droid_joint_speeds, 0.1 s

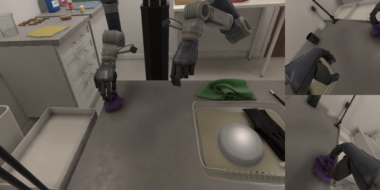R joints -6 -4 -6 110 -14 -63 19, 464 -157 812, 16 -1 -99, 98 -9 16, 47, tips 15 16 124, 24 78 125, 7 78 125, -10 40 66, -22 40 58. L joints 51 43 -79 112 31 -79 25, 469 119 892, 0 0 -100, -94 34 0, 36, tips 15 -22 124, 24 -72 125, 6 -72 126, -10 -41 66, -21 -39 59. Torso joints 571. Base. Camera 1062 78 1267, -79 -14 -60, -11 99 -8

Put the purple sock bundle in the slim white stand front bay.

[0.00, 0.07, -0.01, 0.14, 0.17, -0.68, -0.09, 0.50, 0.000, 0.000, 0.000, 0.000, 0.000, 0.000, 0.000, 0.000, 0.000, 0.000, 0.000, 0.000, 0.000, 0.000, 0.000, 0.00, 0.00, 0.00, 0.01, 0.00, 0.00, 0.00, 0.63, 0.000, 0.000, 0.000, 0.000, 0.000, 0.000, 0.000, 0.000, 0.000, 0.000, 0.000, 0.000, 0.000, 0.000, 0.000, 0.000, 0.000, 0.000, 0.00]
